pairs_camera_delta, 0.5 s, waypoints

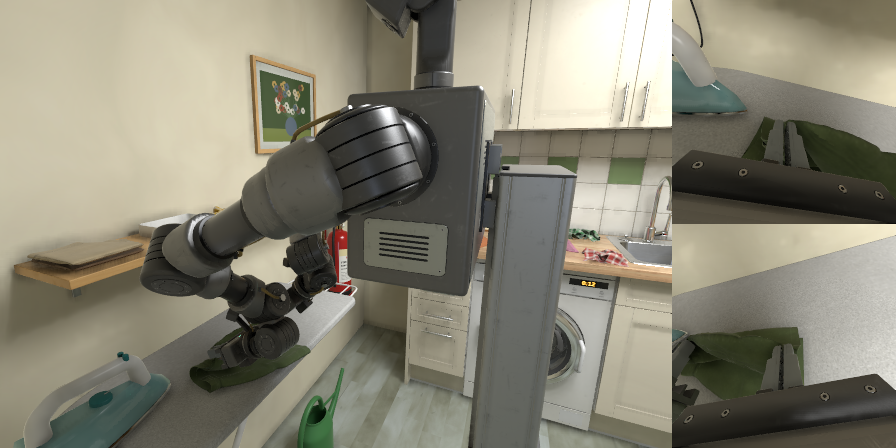R -165 253 996, -61 64 46, 44 -21 87, 2. L -295 312 865, -81 33 49, 44 -21 87, 5. Base. Camera 1451, -1 -97 -23

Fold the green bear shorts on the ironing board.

R: position x=+16 y=+9 z=-10 rotation rx=-0.2 ry=+0.3 rz=-1.1 grip=+3 | L: position x=+1 y=+1 z=-1 rotation rx=+0.1 ry=+0.0 rz=+0.0 grip=-5 | base forward=+0 left=+0 turn_left=+0.0
